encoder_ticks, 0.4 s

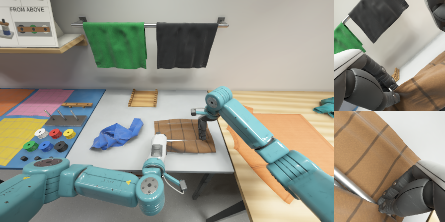R joints 55 21 -41 87 39 -104 38, 516 -163 786, -51 1 -86, 86 -1 -51, 0, tips 15 43 125, 22 50 125, 5 46 125. L joints 56 20 -95 122 -30 -102 88, 457 21 830, 58 -1 -81, -81 1 -58, 0, tips 14 -41 124, 21 -54 125, 4 -54 124. Torso joints 234. Base. Head 0 45. Camera 180 0 1290, 71 0 -71, 0 -100 0
2671,2289,1582,3042,2494,866,2485,0,15,43,125,22,50,125,5,46,125,2685,2275,969,3432,1706,893,3051,0,14,-41,124,21,-54,125,4,-54,124,234,0,0,2048,2049,2559

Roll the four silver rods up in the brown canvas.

2663,2298,1584,3076,2487,866,2496,0,17,62,118,20,36,120,5,41,122,2685,2275,969,3432,1706,893,3051,0,16,-52,120,20,-46,122,4,-52,124,234,0,0,2048,2050,2559
